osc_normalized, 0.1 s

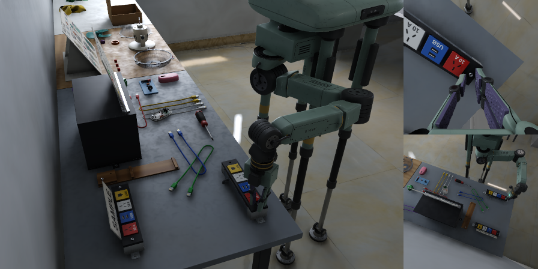R 549 354 826, 0 0 -100, -38 92 0, 19. Base. Camera 1108 940 1632, -43 -70 -57, -85 53 0

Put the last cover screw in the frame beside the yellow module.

[0.000, 0.000, 0.000, 0.000, 0.000, 0.000, 0.69, 0.000, 0.000, 0.000]
